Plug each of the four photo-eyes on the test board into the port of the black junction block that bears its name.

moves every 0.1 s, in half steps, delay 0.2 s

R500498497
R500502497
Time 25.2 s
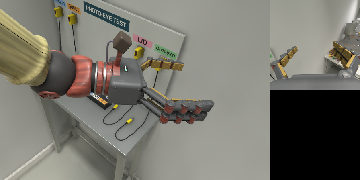C542 R540556320599507511512496401132e427472259

R500514497e502518501
R500532497e502536501
R500548497e504548505
R500550497e507550508
R500546497e504548505
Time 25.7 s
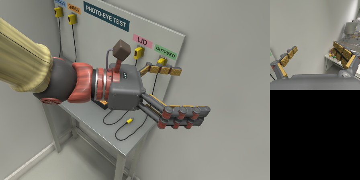C542 R540561320599507511512495401132e427476259

R500544497e502546501
R500540497e502546501
R500536497e500544500
R500524497e496536495
hold
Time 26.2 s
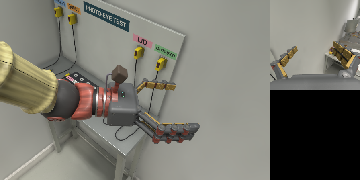C542 R540573320599507511512496401132e428488260

hold
hold
hold
R498500499
R494500501500500500460
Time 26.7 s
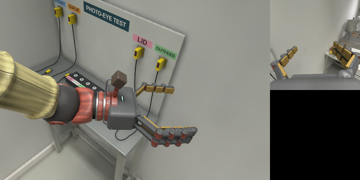C542 R540576320599507511512496401132e427492259

R484502511500500500460
R468508523498498499460
R444516545495494496500
R423526562489490494500
R412530574481482488460
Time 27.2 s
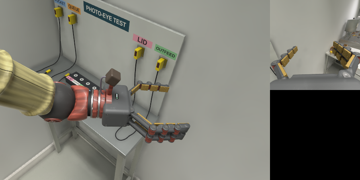C542 R533578325599507513513494401126e427493261

R411534576474474485460
R412534574467468480460
R414534571461464478460
R417534570458460476460
R418536569458458476460
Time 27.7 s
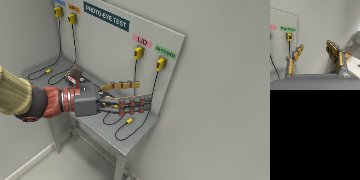C542 R511586345594499533531467411082e427498271

R420538570458458476460
R420536570456458475461
R422536571455458476500
R423538570455458476500
R424538571455458476500
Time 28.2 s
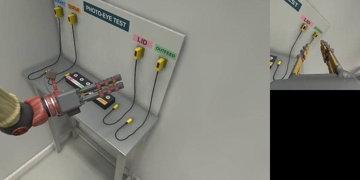C542 R491596363577500564546431444036e426501277

R426538572454456475500
R426536572454456475500
R430536570454456475500
R430538570454456475500
R432538571454454475500
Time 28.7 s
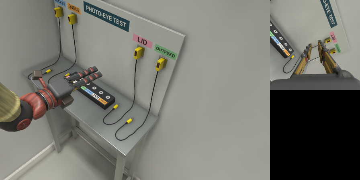C542 R472606382552516584539408493025e427500283

R433538570452454474500
R436536569452454474500
R437538568451456476500
R440538567451456476500
R442538567450454473500
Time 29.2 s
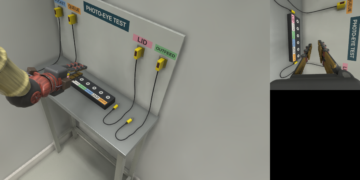C542 R455617401525543587512410541025e427496290

R445536566450452473500
R446536565450454473500
R452536561450456473500
R458534553454458475500
R462528547457462478500
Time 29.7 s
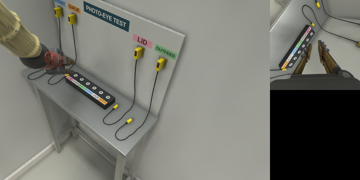C542 R441628419509574567470438572025e426497304

R462530544458460476500
R458534549454456475500
R460542553452456474500
R464546555454456475500
R470554547463464480500
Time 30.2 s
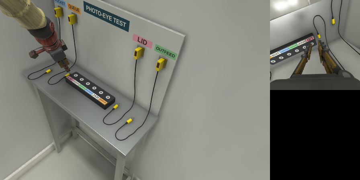C542 R432637432508593535434479572025e422505326

R479554542478478486500
R490546527490490493500
R496530515
R502514504
hold
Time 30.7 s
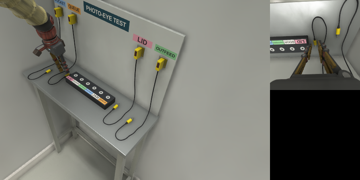C542 R427650443514598517420501560025e418523342

hold
hold
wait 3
R501494496
R502492494
R502492494
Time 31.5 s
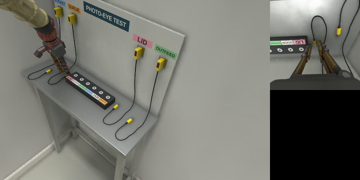C542 R427651443513597518420500560025e418523343

hold
hold
hold
R502496497500492500500
R504496498500482500500
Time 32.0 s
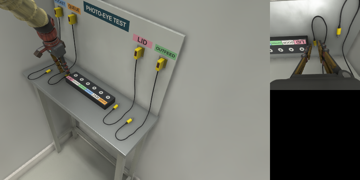C542 R427651442513597518420500560025e418523342

R505498496500482500500
R502502497500490500500
R501506496
R500508497
R501508498
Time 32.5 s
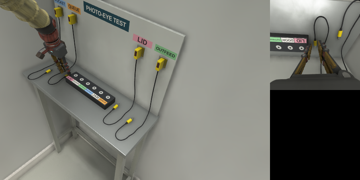C542 R428652442512597519414500552025e419523342

R501506498
R502506497
R501506496
R498506496
R496504499
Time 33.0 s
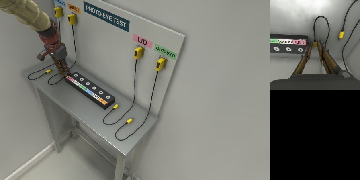C542 R428654443512597519415500552025e419524343

R497504500
R498506499
R500504497
R500502497
R500500497
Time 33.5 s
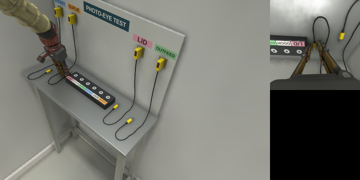C542 R427657443512597519415500552025e418527344

R501500496
R502500497
R502502497
R501496496
R501496498
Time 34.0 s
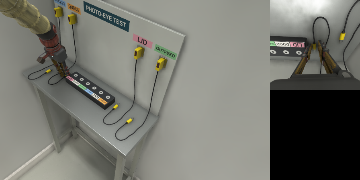C542 R427658443512597519415500552025e418527344

R501496498
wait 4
R501498496500500500475
hold
hold
hold
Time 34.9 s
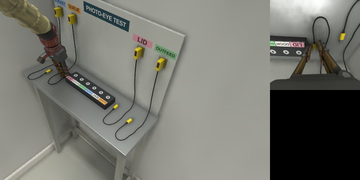C542 R427658443512597519415500552025e418527344

hold
R501498498
hold
hold
R501496498
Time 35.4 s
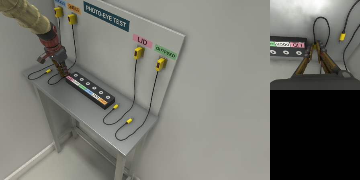C542 R427658443512598519415500552014e418527344

R501488498
R501478498
R501464496
R501458496
R501460496
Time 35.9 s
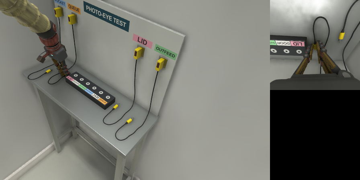C542 R427656443512597519415500552014e418526344

R501466496
R501478498
hold
hold
hold
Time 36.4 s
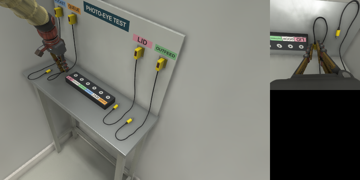C542 R427649443512598519415500552014e418521342

R504482491502504504500
R511470486504510511500
R521462478509526524500
R533468470513540540500
R539472464517550548500
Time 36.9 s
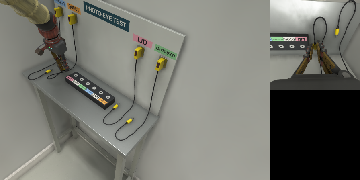C542 R429645441506598521420492559014e421517339

R546476459519554552500
R550478457518554553500
R555482454518554553500
R559484452519554552500
R561486448520554550500
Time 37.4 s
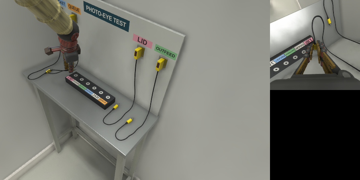C542 R440640431478589540465454582014e436509325

R562486447519552552500
R562488447517552550500
R564492448517552550500
R564494448517554550500
R564496448519554552500
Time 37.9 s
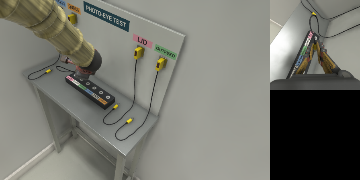C542 R454637419468570564521439577014e445512310

R563496450519554552500
R562498451519554552500
R560500453519554552500
R556502455519554552500
R554502461519556552500
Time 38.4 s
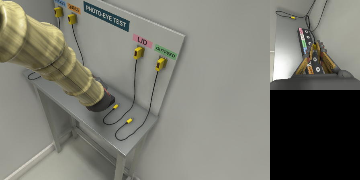C542 R471637406481542588580454539014e451521296

R548502469519556552500
R543506472518554549500
R538508479516546542500
R536510485514536535500
R527510498509522522500
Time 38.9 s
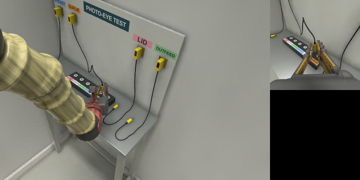C542 R484639398510525596599491492014e451527294

R518510506
R508508506500502503500
R502506501
hold
R498498499
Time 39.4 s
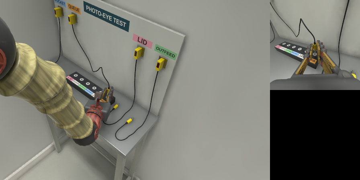C542 R488642398517523596598501482014e452530297

hold
R500498497
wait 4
R498496499
hold
hold
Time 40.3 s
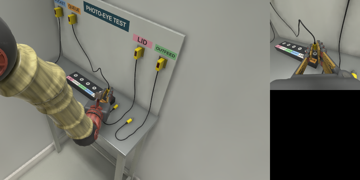C542 R488642398517523596598501482014e452530297

R500498497
hold
hold
R500504500e506506515
R499510502498500499500
R497514500
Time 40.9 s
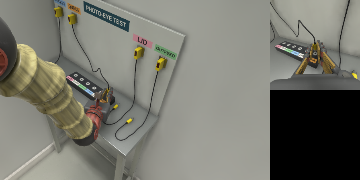C542 R488642398517523596598501482014e452531297

R498510499
R498506496
R501504496
R501506496497500500500
R499508494
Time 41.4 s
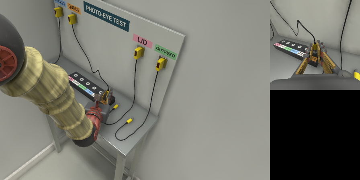C542 R488646399517523596598501482014e453533299

R499510494
R498512493496500502500
R498516493
R496518492494500501500
R496520492494500501500
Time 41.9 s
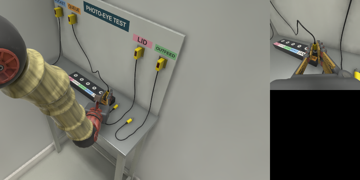C542 R488647399517524596598501483014e453534300

R494516491
R494518491493500502500
hold
hold
R498510493496500502500
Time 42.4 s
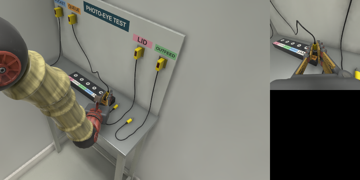C542 R488648399517524596598500482014e453534300

R498504496499500502500
R500498497500500500500
R501494498500500500500
hold
R501492498
Re513496522
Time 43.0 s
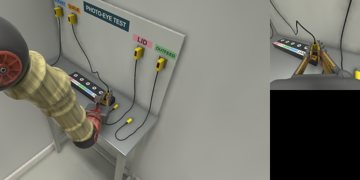C542 R488648399517523596598501483014e454534300

hold
Re511500518
hold
hold
R500496497500500500500
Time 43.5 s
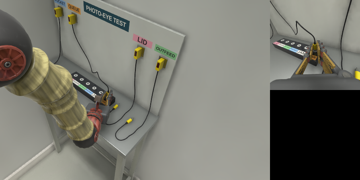C542 R488648399517524596598501483014e455533302

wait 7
R500496497500500500511
hold
hold
hold
hold
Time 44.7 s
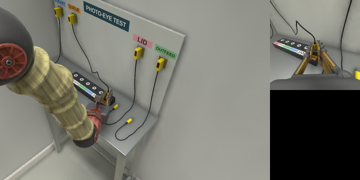C542 R488648399517524596598501483014e455533302

hold
hold
R498494489503500500500
R496488475
R490480450500498497500
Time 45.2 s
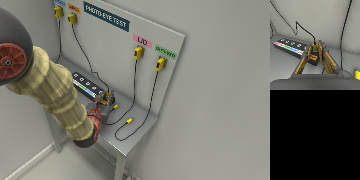C542 R488648399517524596598501483025e455533302

R481470426498492493500
R474468431493478480500
R472472461486462465500
R475480494482450454500
R477484508479446452500
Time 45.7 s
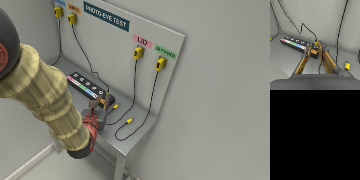C542 R483642385510526596599491492025e455524293

R480484510478444449500
R486482509478444449500
R491482506478444449500
R497484508478446449500
R503486510478446449500
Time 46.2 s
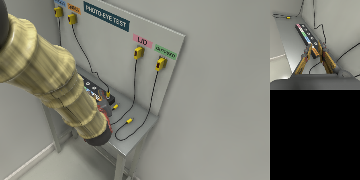C542 R478639387482545587579454540025e457514291

R508488509477446450500
R514490508477446450500
R518492506478446449500
R519494504478446449500
R523496502478446449500
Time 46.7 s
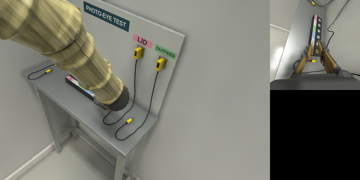C542 R480637389471569567532442574025e457506294

R527500500479446452500
R528502499479448452500
R531504498478448449500
R531506496478446449500
R534512495478448449500
